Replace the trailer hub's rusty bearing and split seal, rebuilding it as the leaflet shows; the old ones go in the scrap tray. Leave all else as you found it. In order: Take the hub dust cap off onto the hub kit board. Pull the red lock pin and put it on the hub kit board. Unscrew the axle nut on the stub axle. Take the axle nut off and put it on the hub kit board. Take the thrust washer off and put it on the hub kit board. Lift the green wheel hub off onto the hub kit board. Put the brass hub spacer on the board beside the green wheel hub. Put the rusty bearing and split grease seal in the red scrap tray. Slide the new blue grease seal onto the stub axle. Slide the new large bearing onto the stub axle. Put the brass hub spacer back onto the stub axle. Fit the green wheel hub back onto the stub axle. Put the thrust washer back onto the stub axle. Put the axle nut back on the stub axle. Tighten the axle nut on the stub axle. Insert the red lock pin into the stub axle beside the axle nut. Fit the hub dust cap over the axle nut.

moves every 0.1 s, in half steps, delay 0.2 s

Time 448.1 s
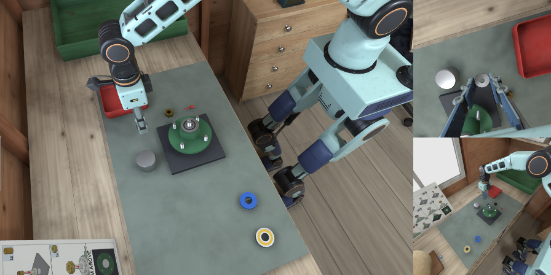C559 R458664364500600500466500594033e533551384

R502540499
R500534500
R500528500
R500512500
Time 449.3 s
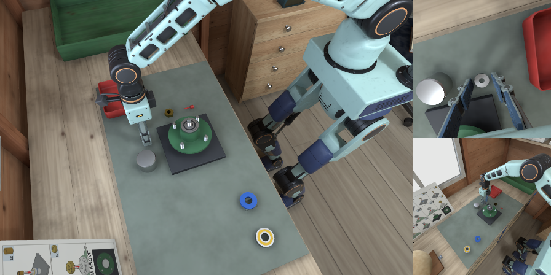C559 R458678364500600500465500594046e529559383

R500438500
R500412500
R504400499
R513400497
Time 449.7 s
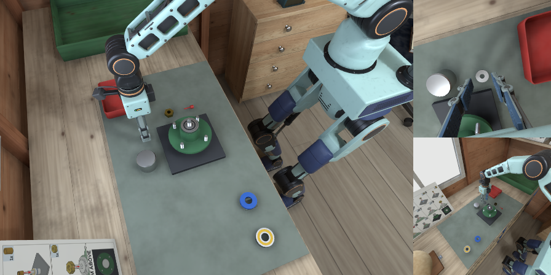C559 R458666363499600500465500594046e532552384

R531410494500500497530
R556428490
R574444488
R589460487
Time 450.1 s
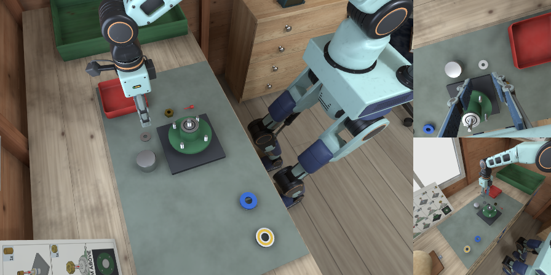C559 R465646362500600500465500594058e541538385

R593472487
R586478487
R570486489
R556504490
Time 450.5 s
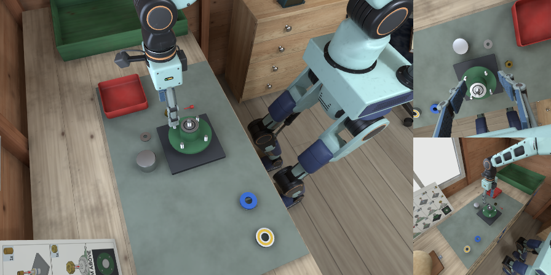C559 R484639359499600500465500594076e556525386

R541526494
R520550497
R506564498
R500568500
